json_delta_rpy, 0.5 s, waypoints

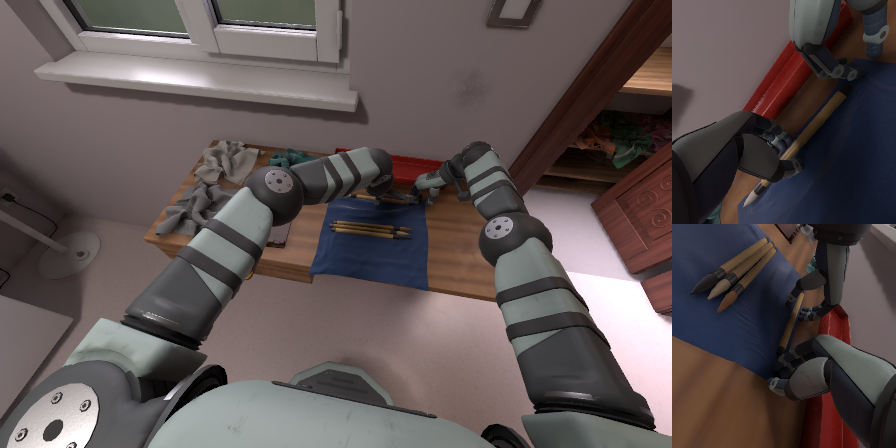R 654 -158 814, -4 -14 -99, 25 96 -14, 10, tips 13 28 105, 18 51 105, 4 50 105, -11 51 102. L 648 -23 812, 0 1 -100, -100 3 0, 24, tips 12 -21 105, 18 -58 105, 3 -57 105, -10 -58 102. Base. Head 10 55. Camera 126 12 1408, 56 10 -82, 17 -98 0

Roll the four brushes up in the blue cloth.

{"right": {"position": {"x": 0.6, "y": -0.1, "z": -0.6}, "rotation": {"roll": 0.0, "pitch": 0.1, "yaw": 0.0}, "thumb": {"thumb_x": -0.1, "thumb_y": 0.2, "thumb_z": -0.2}, "index": {"index_x": 0.0, "index_y": 1.0, "index_z": 1.0}, "middle": {"middle_x": 0.0, "middle_y": 0.1, "middle_z": 0.1}, "ring": {"ring_x": 0.0, "ring_y": -0.1, "ring_z": 0.0}}, "left": {"position": {"x": 0.4, "y": -0.2, "z": 0.0}, "rotation": {"roll": 0.0, "pitch": 0.0, "yaw": -0.1}, "thumb": {"thumb_x": 0.2, "thumb_y": 0.2, "thumb_z": 0.0}, "index": {"index_x": 0.0, "index_y": -0.9, "index_z": 0.4}, "middle": {"middle_x": 0.0, "middle_y": -0.1, "middle_z": 0.0}, "ring": {"ring_x": 0.0, "ring_y": -0.1, "ring_z": 0.0}}, "base": {"forward": 0.2, "left": 0.0, "turn_left": 0.0}}
